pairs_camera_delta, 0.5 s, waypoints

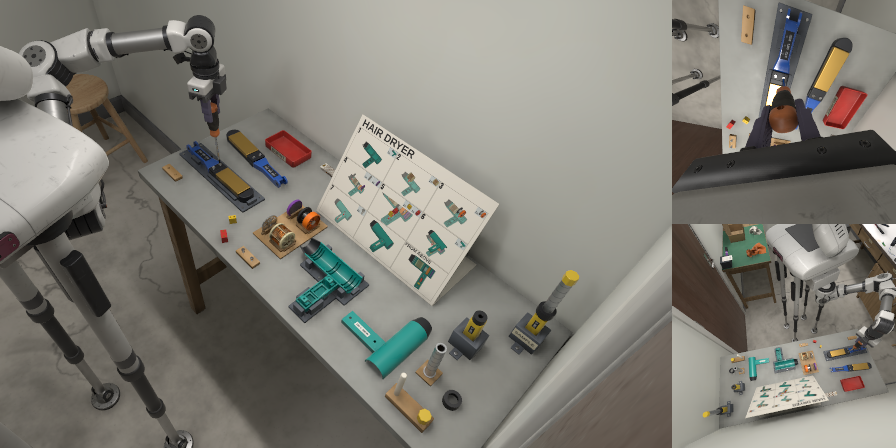R -330 -295 1302, -7 65 75, 31 -70 64, 31. Base. Camera 1021, 7 -66 -75

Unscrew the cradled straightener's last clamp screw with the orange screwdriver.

position x=+3 y=-1 z=+0 rotation rx=-4.6 ry=+43.5 rz=+49.6 grip=-10 | base forward=+0 left=+0 turn_left=+0.0
